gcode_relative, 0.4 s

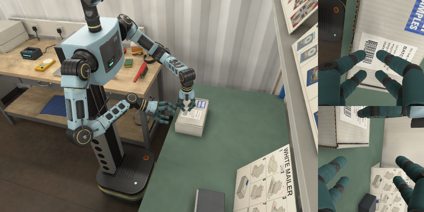R 425 -72 1028, 89 18 -42, 42 5 91, 74, tips 19 -45 131, 19 45 131, -19 45 131, -19 -45 131. L 489 53 984, 0 0 -100, 97 22 0, 15, tips 19 15 131, 19 -15 132, -19 -15 131, -19 15 131. Base. Camera 660 -866 1846, -26 69 -67, 95 29 -6

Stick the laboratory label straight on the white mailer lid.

T1 G91 G1 X-0.2 Y0.5 Z-0.5 A0.0 B0.0 C0.0 S74.9
T2 G91 G1 X48.3 Y-1.7 Z-12.4 A0.0 B0.0 C0.0 S14.4
